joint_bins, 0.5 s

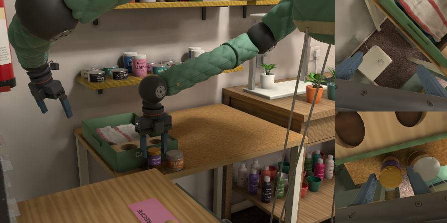R joints 49 2 -96 83 -131 79 -79, 541 262 70, 0 0 -100, -23 -97 0, 60. L joints 50 51 -69 74 87 -61 -57, 847 444 177, 11 -32 -94, -95 -32 0, 110. Torso joints 930. Base. Camera -326 964 551, 72 -63 -30, -66 -75 -1

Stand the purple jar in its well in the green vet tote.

128 128 128 128 128 128 128 88 128 128 128 128 128 128 128 255 128 128 128 128
